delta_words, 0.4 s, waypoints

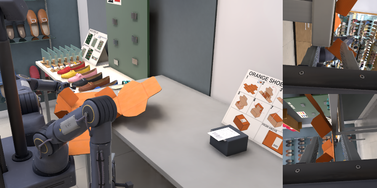R -126 737 1102, 8 -1 100, 0 100 1, 43. L -437 736 1835, 63 -1 -77, 1 -100 2, 40. Base. Camera 738, 0 37 93, 100 1 0

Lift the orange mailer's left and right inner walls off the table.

R right 0 tipaway 0 L up 2 near 30 tipaway 1 ccw 13 tipright 1 close 1 B500500500
